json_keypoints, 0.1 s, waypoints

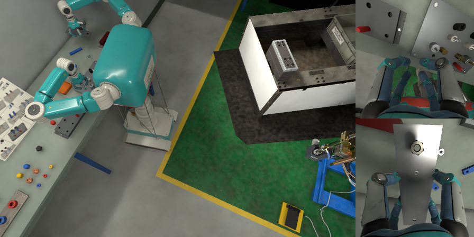R 496 -299 139, -1 0 -100, 71 70 -1, 53, tips 0 -34 122, 34 0 122, 0 32 122, -31 0 122. L 289 132 159, -1 -1 -100, 81 -59 0, 28, tips 0 21 123, 20 0 123, 0 -20 123, -20 0 123. Base. Camera -459 717 1298, 9 -39 -92, -98 -20 -1
{"right": {"points": [497.6, -299.7, 258.6, 469.9, -325.0, 138.9, 521.9, -273.9, 138.3], "thumb": [0.0, -34.5, 122.5], "index": [33.5, 0.0, 122.1], "middle": [0.0, 31.8, 122.2], "ring": [-30.9, 0.0, 122.2]}, "left": {"points": [290.2, 133.7, 279.1, 308.2, 118.3, 159.0, 269.6, 146.6, 159.1], "thumb": [0.0, 20.7, 122.8], "index": [20.3, 0.0, 122.8], "middle": [0.0, -20.4, 122.8], "ring": [-20.1, 0.0, 122.7]}, "base": [0.0, 0.0, 0.000]}

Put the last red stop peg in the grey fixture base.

{"right": {"points": [496.9, -299.2, 258.5, 475.4, -319.8, 138.6, 517.0, -278.6, 138.4], "thumb": [0.0, -29.3, 121.5], "index": [27.6, -2.0, 121.1], "middle": [3.0, 29.8, 121.4], "ring": [-29.5, -3.0, 122.1]}, "left": {"points": [307.0, 198.0, 279.1, 323.5, 180.9, 159.1, 289.4, 213.5, 159.1], "thumb": [0.0, 20.0, 122.8], "index": [20.1, 0.0, 122.8], "middle": [0.0, -20.5, 122.8], "ring": [-20.2, 0.0, 122.7]}, "base": [-0.8, 0.0, 0.000]}
